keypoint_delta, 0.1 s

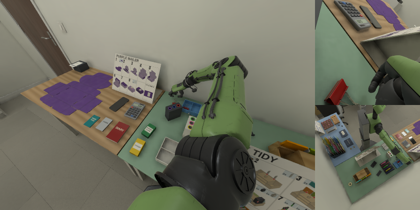R 142 552 621, 3 99 14, -99 0 15, 15, tips 17 26 106, 17 68 108, 7 43 74, -10 41 66. Base. Head -49 46. Camera 589, 0 72 70, 100 0 0

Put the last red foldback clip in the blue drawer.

R500506500505501500496501501t500499500i500500499m500501500r500500500 B500500500
